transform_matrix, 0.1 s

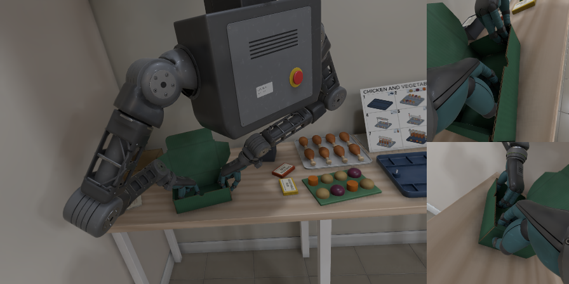R 231 -10 44, 10 11 -99, 61 78 15, 5, tips 16 44 121, 24 62 126, 7 66 127, -10 43 56. L 311 141 25, 0 1 -100, -9 100 1, 24, tips 15 -28 124, 24 -66 125, 6 -66 125, -10 -40 66. Base. Camera -523 441 680, 79 -44 -42, -55 -82 -18
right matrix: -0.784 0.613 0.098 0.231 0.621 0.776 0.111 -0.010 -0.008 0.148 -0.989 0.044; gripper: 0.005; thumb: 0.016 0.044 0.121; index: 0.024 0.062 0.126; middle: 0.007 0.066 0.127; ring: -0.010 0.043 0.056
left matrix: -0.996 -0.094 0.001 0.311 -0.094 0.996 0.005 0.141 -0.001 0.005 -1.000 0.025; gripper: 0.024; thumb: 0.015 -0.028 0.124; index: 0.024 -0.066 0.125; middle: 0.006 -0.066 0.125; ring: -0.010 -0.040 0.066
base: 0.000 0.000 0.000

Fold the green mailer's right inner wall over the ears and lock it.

right matrix: -0.784 0.620 0.003 0.233 0.620 0.784 0.008 -0.009 0.003 0.008 -1.000 0.043; gripper: 0.000; thumb: 0.018 0.052 0.118; index: 0.023 0.058 0.124; middle: 0.006 0.060 0.126; ring: -0.010 0.042 0.057
left matrix: -0.996 -0.094 -0.001 0.309 -0.094 0.996 0.004 0.142 0.000 0.004 -1.000 0.016; thumb: 0.015 -0.027 0.124; ring: -0.010 -0.041 0.066
